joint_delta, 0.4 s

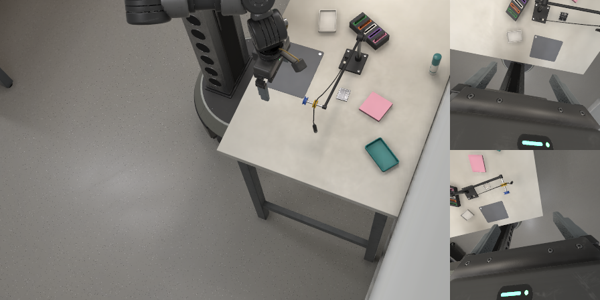R joints -11 138 23 114 -72 45 136, 397 -430 430, 0 0 -100, 0 -100 0, 110. L joints 143 0 -97 117 -54 43 -142, 316 -22 397, 0 0 -100, 0 -100 0, 110. Torso joints 756. Camera 805 -1070 1712, -31 29 -91, 88 44 -16

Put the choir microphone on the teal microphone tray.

R511462494520518469484500 L500497500498500501500500
